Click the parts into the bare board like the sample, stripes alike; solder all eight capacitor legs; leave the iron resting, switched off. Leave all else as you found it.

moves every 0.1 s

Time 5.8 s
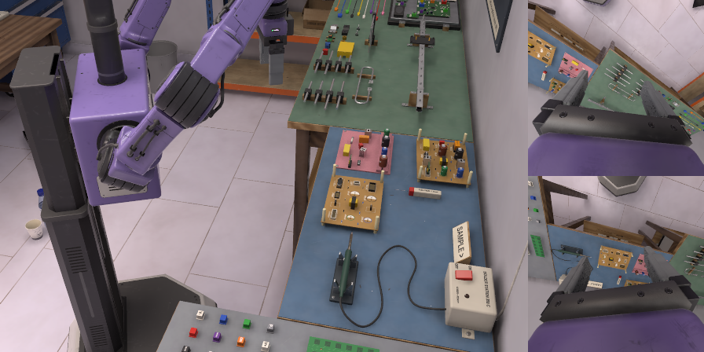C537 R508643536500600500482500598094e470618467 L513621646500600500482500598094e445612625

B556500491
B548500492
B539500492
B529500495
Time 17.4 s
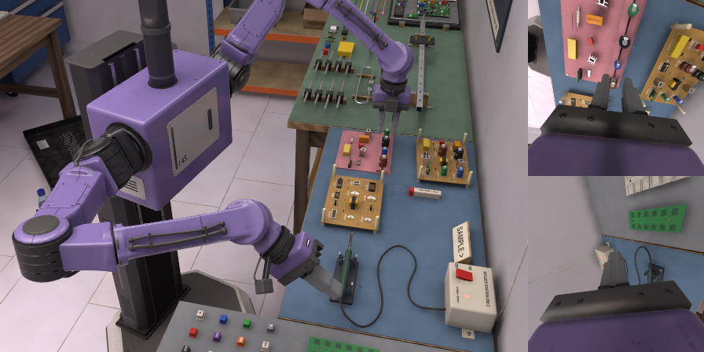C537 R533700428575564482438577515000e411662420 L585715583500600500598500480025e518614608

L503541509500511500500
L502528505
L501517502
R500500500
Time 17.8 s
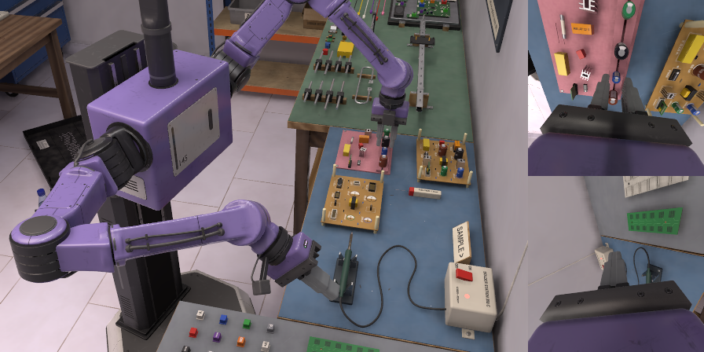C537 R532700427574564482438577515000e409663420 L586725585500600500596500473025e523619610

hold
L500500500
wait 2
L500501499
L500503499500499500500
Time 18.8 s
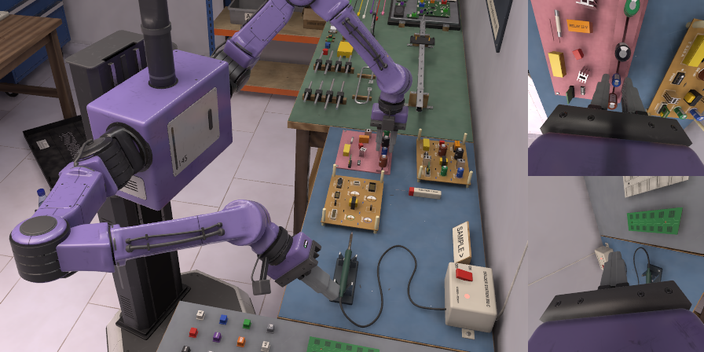C537 R532700427574564482437577515000e409663420 L586729585500600500597500475025e525620608

L500509500
L500506500
hold
hold
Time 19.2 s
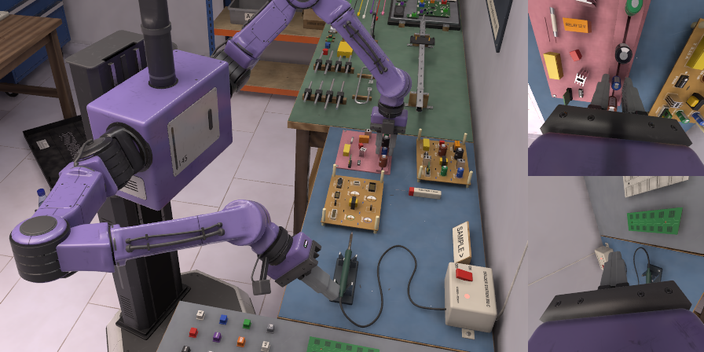C537 R533700427574564482437577515000e409663420 L586731585500600500597500476025e527621608

hold
L500500500500500500475
hold
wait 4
L500496500
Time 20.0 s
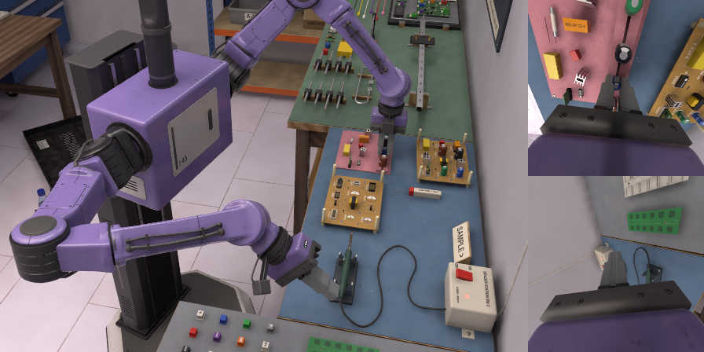C537 R532700427574564482437577515000e409663420 L586731585500600500597500476015e527621608

L500491500
L499482498
L498476495
L495473485
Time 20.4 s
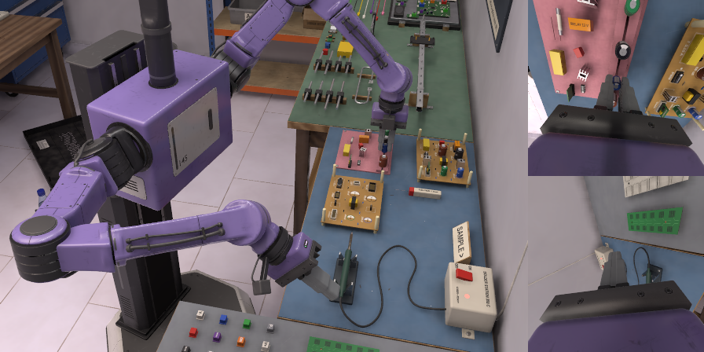C537 R533700427574564482437577515000e409663420 L586726584500600500597500476015e524619608

L492475474
L488481460
L485487449
L482491441
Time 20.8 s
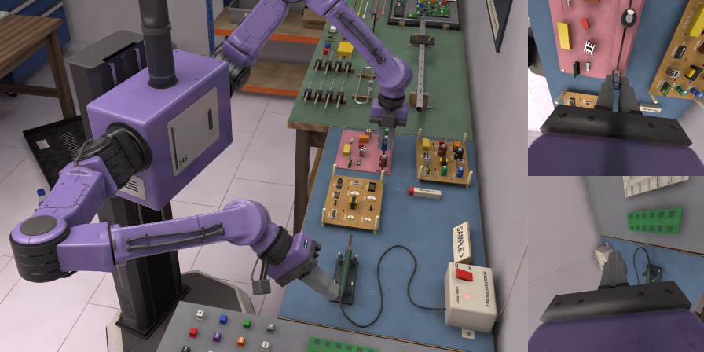C537 R532700427574564482437577515000e409663420 L582719572500600500597500476015e520615602

L481494439
L480496438
L481498438
L481501438
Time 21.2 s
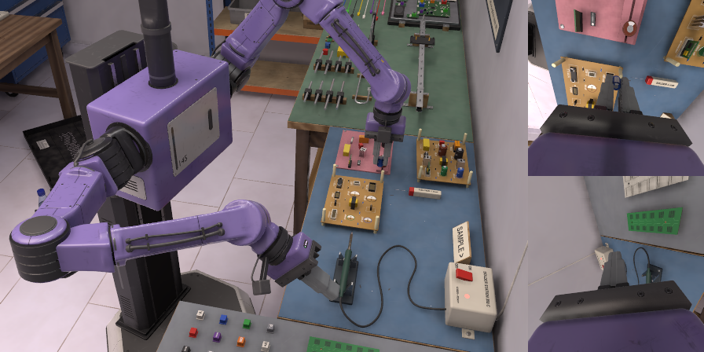C537 R532700427574564482437577515000e409663420 L575717551500600501597500476015e518614590

L481503438
L481505438
L481506439
L483507445
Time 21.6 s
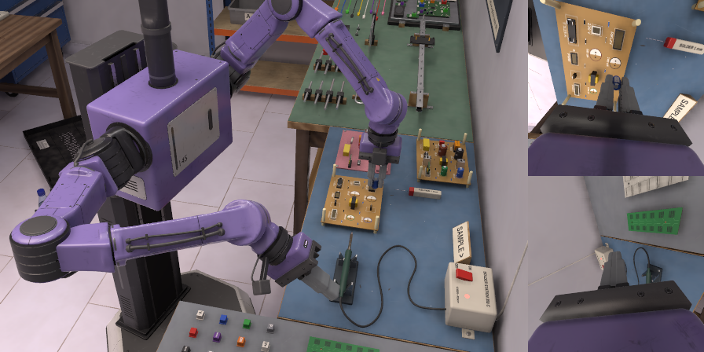C537 R532700427574564482437576515000e409663420 L569718529500600501597500476015e517617577

L485508452
L490510466
L493512479
L497513490
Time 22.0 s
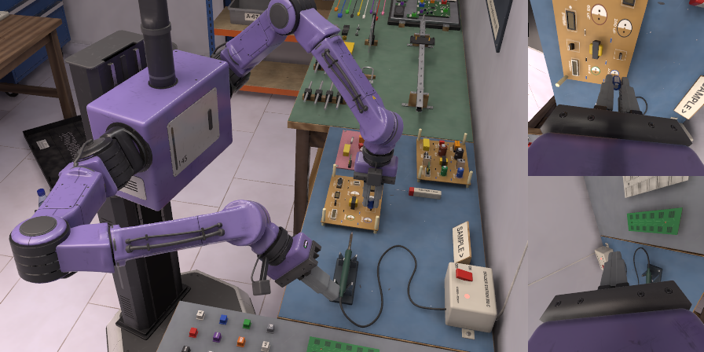C537 R532700427574564482437577515000e409663420 L564722516500600500597500476015e517621568

L499513496
L500513500
L500512501
L500509501
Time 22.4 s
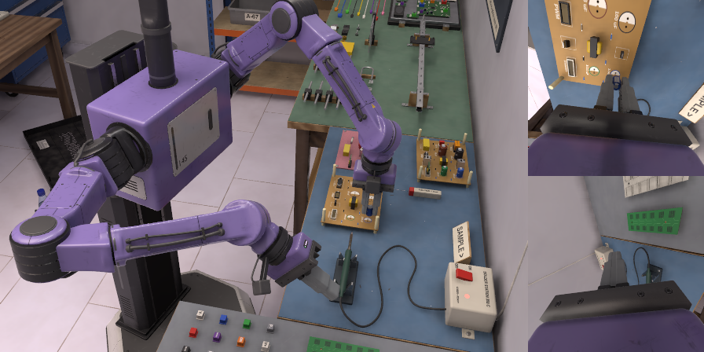C537 R533700427574564482437577515000e409663420 L564726515500600500597500476015e518623566

L500506500
hold
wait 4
L500500500
L499501500500499500500
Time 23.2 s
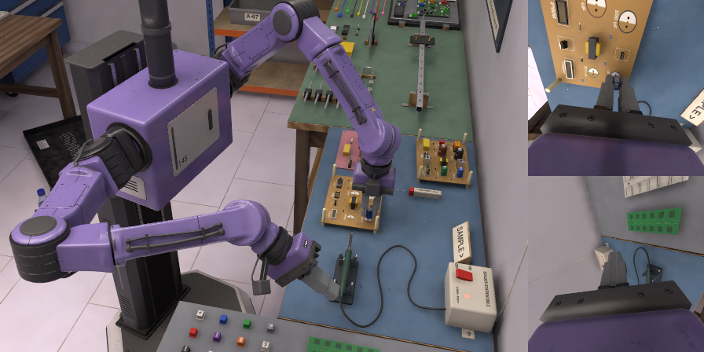C537 R532700427574564482437577515000e409663420 L564728514500600500597500476015e519624566

L499503500
L498505500
L499508500
L499509500
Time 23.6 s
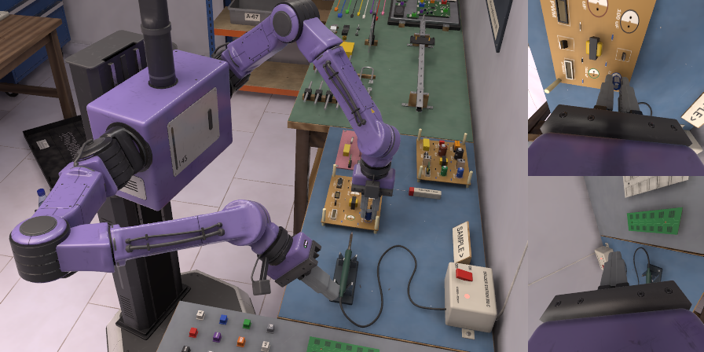C537 R532700427574564482437577515000e409663420 L564729514500600500597500477015e519625565

L500511500
L500514500
L500516500
L500517500500500501500
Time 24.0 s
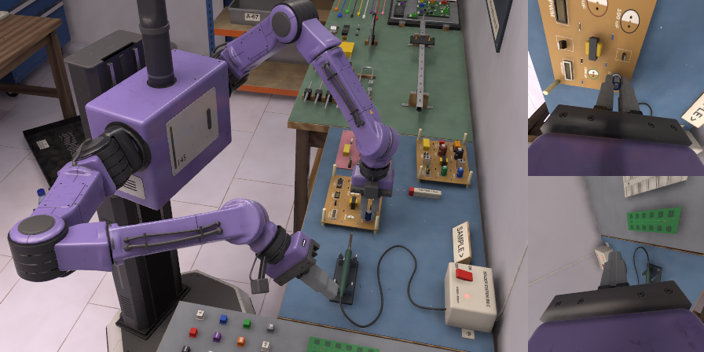C537 R532700427575564482438577515000e409663420 L564730514501600500597499477015e519625565

L500514501
L500511501
L500508501
L500504501
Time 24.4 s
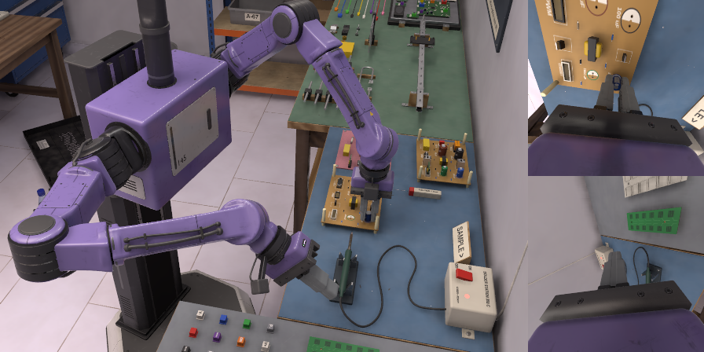C537 R532700427575564482438577515000e409663420 L564731514501600499597499477015e520625565

hold
hold
hold
L500502500
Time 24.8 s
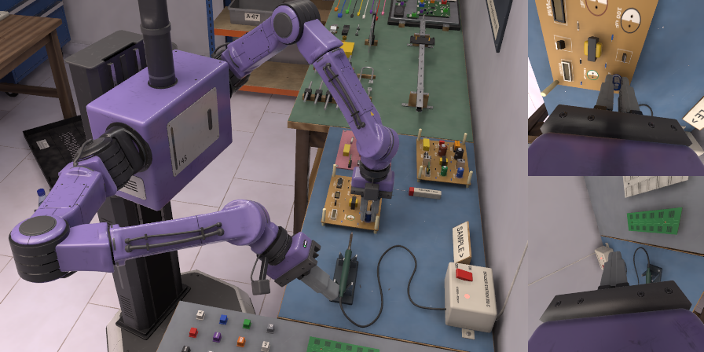C537 R532700427574564482438577515000e409663420 L564731514500600499597499477015e519625565

L500501500500500500510
L500500500500500500508
hold
L500495501
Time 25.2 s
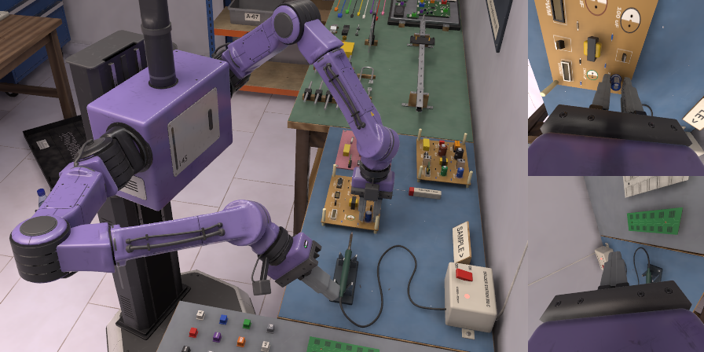C537 R533700427574564482437577515000e409663420 L564731514500600499597499477023e519625565

L500490501
L501482503
L502476508
L505474519
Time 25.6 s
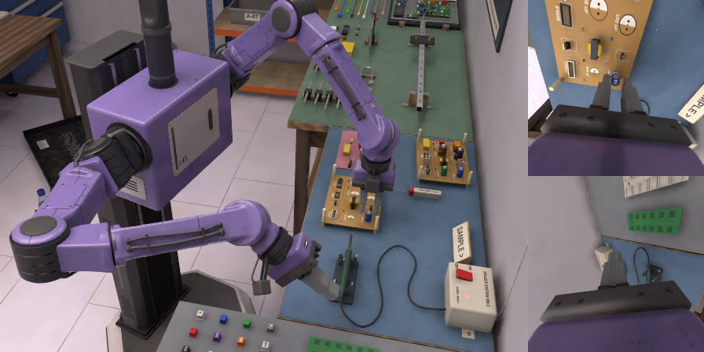C537 R533700427574564482437577515000e409663420 L564725516501600499597499477023e518623567

L509476532
L514483547e498484530
L517489559501501501503
L519493565
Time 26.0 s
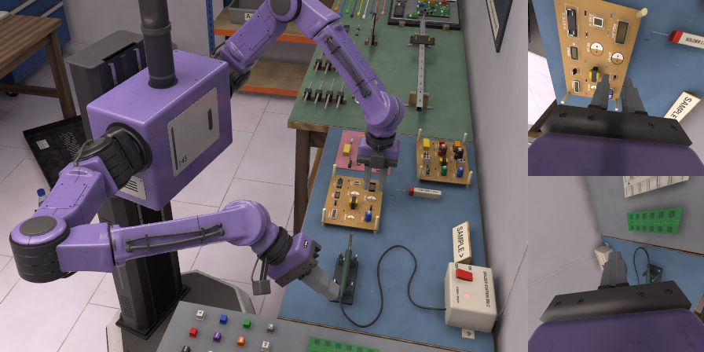C537 R532700427574564482438577515000e409663420 L569719532500600499597500477026e517617577

L519495567
L519496568
L519497568500501500500
L519498568
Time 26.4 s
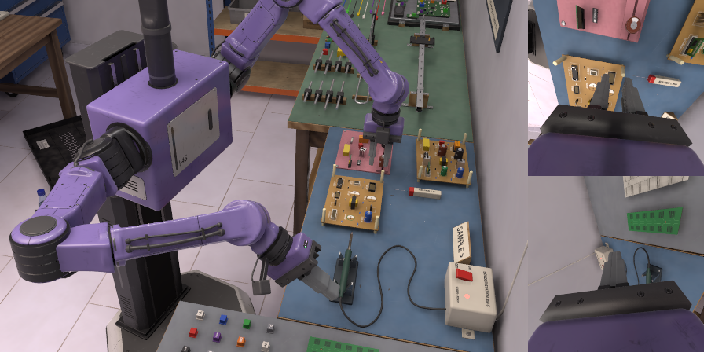C537 R532700427574564482438577515000e409663420 L576717556500600499597500476026e518614592

L520499568
L520502568
L520503568
L520505568501501500500
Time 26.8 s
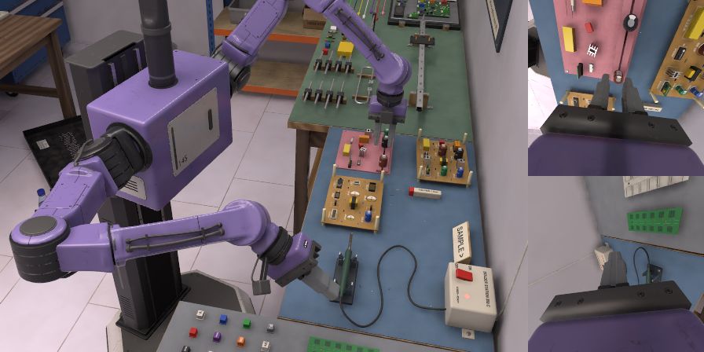C537 R532700427574564482438577515000e409663420 L583718579500600499597500475026e520615606

L520505567
L519506565
L518508561
L514511550
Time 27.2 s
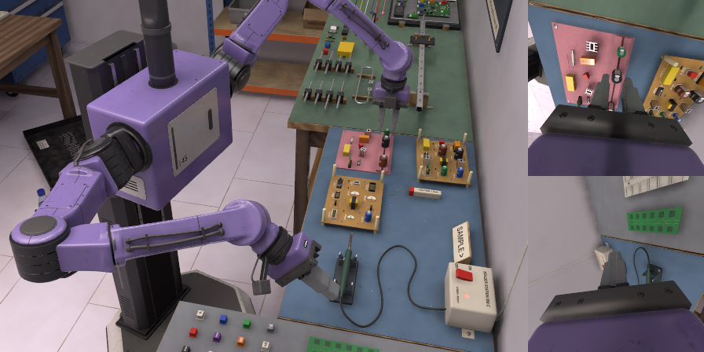C537 R532700427574564482438577515000e409663420 L589720601499600499597500474026e521619618

L511514537501500499500
L506513522
L504511511
L501506503
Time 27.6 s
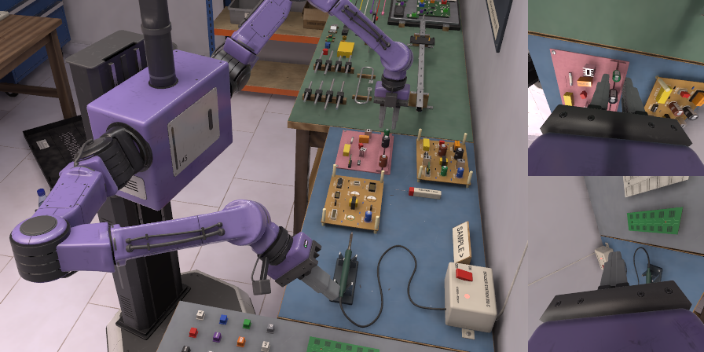C537 R533700427574564482437577515000e409663420 L592724609500600500597500474026e523622623

hold
hold
L500500500
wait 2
L500502500
L500504500
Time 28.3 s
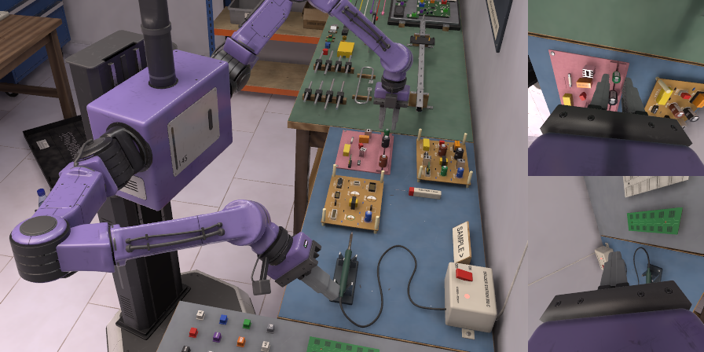C537 R532700427574564482437577515000e409663420 L592725609500600500597500474026e523623622

L501508500500499500500
L501510499
L501511499
L500511500500499500500
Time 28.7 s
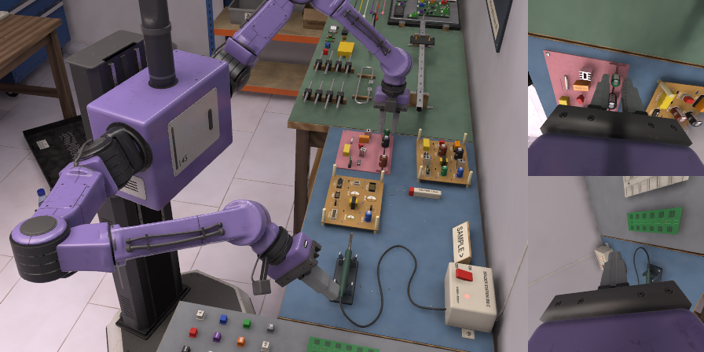C537 R533700427574564482437577515000e409663420 L592729609500600500597500475026e525624622

L500509500
L500506500
hold
hold
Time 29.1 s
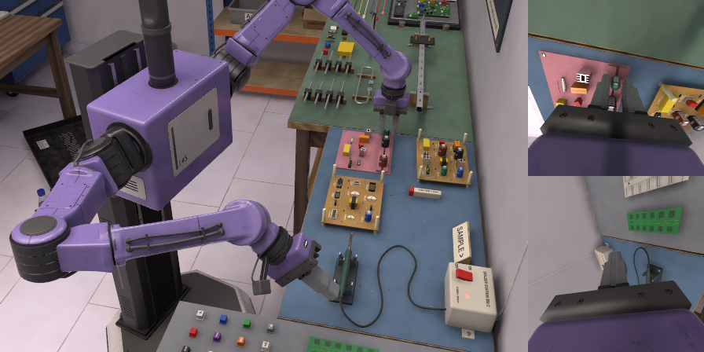C537 R533700427574564482437577515000e409663420 L592731609500600500597500476026e526625622

hold
L499500500500500500475
hold
hold
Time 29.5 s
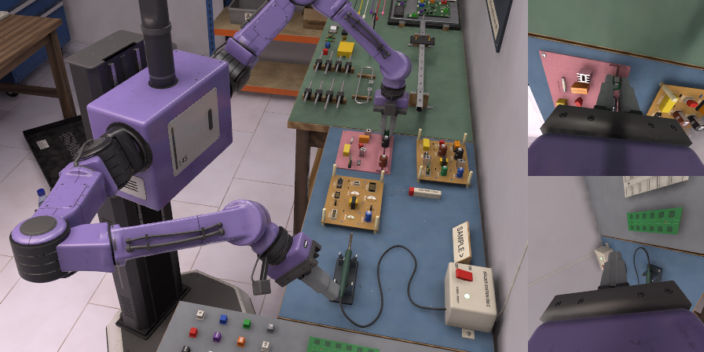C537 R533700427574564482437577515000e409663420 L592731609500600500597500476015e526625622

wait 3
L500496500
L500490500
L500480500
L499472499
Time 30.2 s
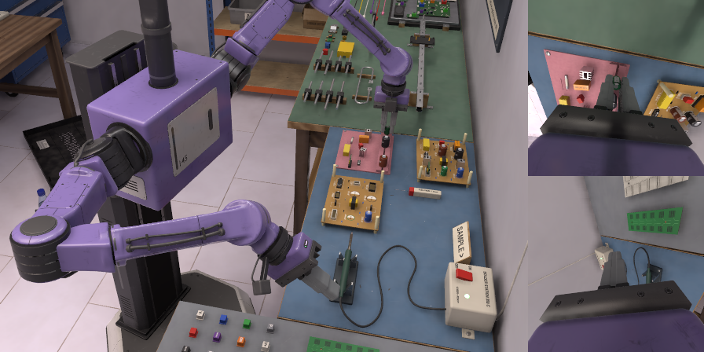C537 R533700427574564482437577515000e409663420 L592727609500600500597500476015e525624622

L497466493
L494466485
L488472470
L483480457
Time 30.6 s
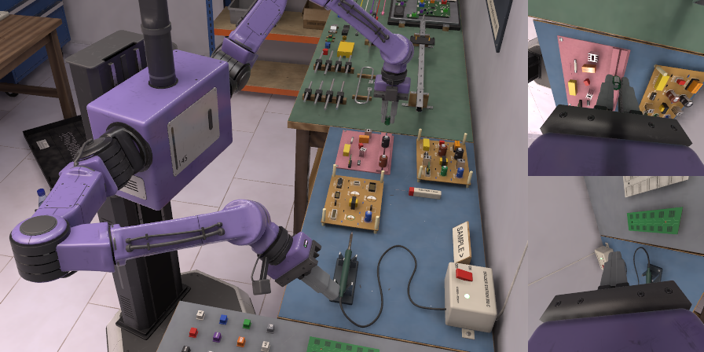C537 R533700427574564482437577515000e409663420 L589716602501600500597499476015e519618620

L478488446
L475493440
L473495437
L473496436
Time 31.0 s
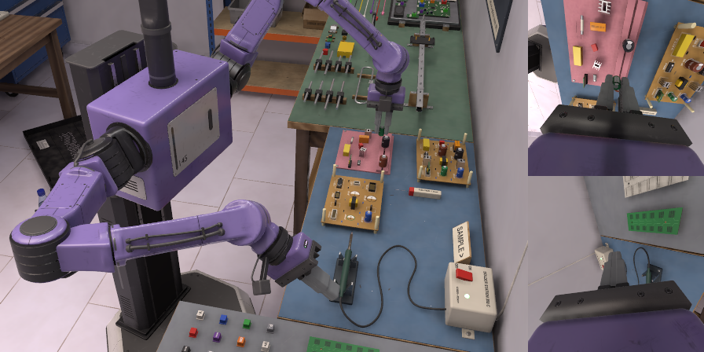C537 R533700427574564482437576515000e409663420 L581713582501600501597500476015e516613610

L473496435
L473497435
L473499436
L474501436
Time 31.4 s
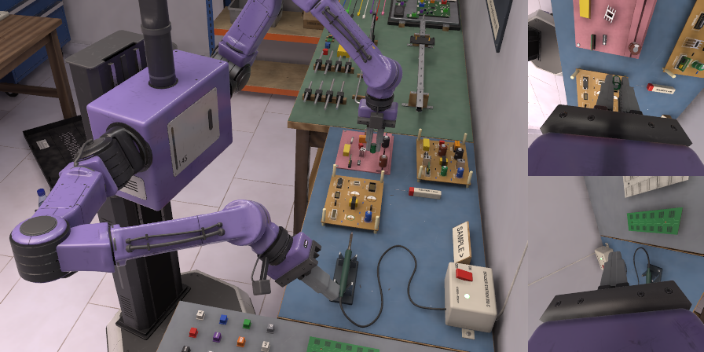C537 R532700427574564482437576515000e409663420 L571712560501600501597500476015e513610598

L474503436
L474504435
L474505435
L474505436
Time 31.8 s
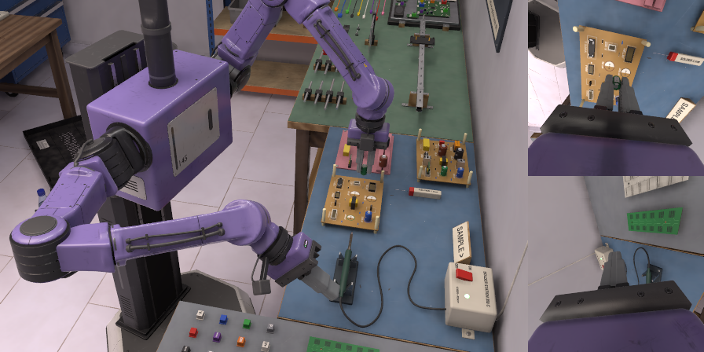C537 R532700427574564482437576515000e409663420 L562714537500600501597500476015e511611585

L475506440
L478508446
L483512459
L489516472
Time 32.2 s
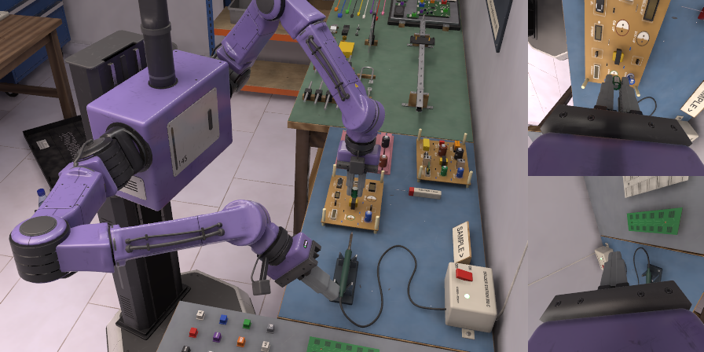C537 R532700427574564482437577515000e409663420 L554717520500600501597500476015e510614573

L495519485
L498522494
L500521499
L500520501
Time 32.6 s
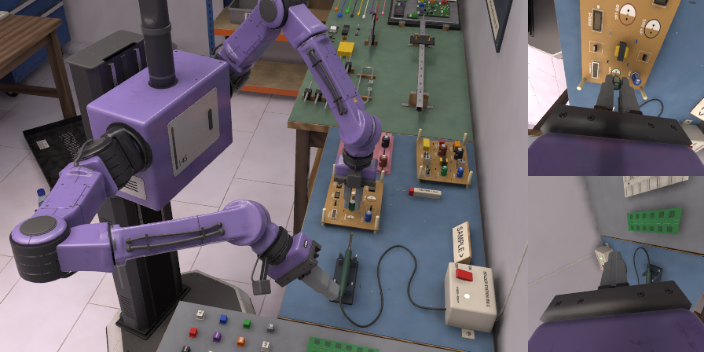C537 R533700427574564482437577515000e409663420 L554724517500600500597500476015e511617569

L500514500
L500510500
hold
hold
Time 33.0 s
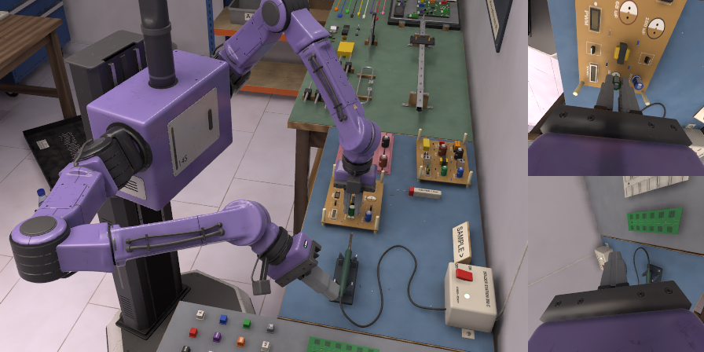C537 R532700427574564482437577515000e409663420 L554727517500600500597500476015e513619567

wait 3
L500501500
L500502500
L500504501e498501497
L500506501499499500500
L500508500
